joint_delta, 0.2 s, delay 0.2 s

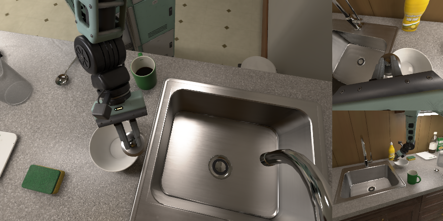R joints 1 56 -26 116 154 36 37, 766 -337 296, 65 -21 -73, -31 -95 0, 19. Torso joints 895. Camera 897 -307 753, -32 18 -93, 55 84 -3

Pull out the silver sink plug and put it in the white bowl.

R544503487524490520507482
